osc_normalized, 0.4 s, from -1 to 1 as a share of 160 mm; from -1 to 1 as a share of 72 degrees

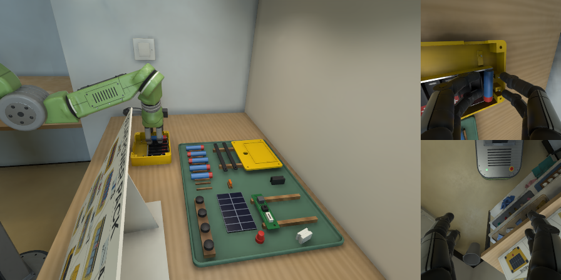R 378 -91 962, 0 0 -100, 0 100 0, 126, tips 18 -74 147, 18 74 147, -18 74 147, -18 -74 147. L 264 577 836, -28 32 -91, -58 70 42, 34, tips 19 23 146, 18 -27 146, -18 -23 146, -18 29 146. Base. Camera 815 51 1237, -45 75 -49, 84 54 5

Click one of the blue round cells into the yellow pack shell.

[0.000, 0.000, 0.000, 0.000, 0.000, 0.000, -1.00, 0.000, 0.000, 0.000, 0.000, 0.000, 0.000, 0.000, 0.000, 0.000, 0.000, 0.000, 0.000, 0.004, -0.001, 0.010, 0.000, 0.000, 0.000, 0.54, 0.000, -0.013, 0.000, 0.000, 0.041, 0.002, 0.000, 0.015, 0.000, 0.000, -0.043, -0.001, 0.000, 0.000, 0.000]
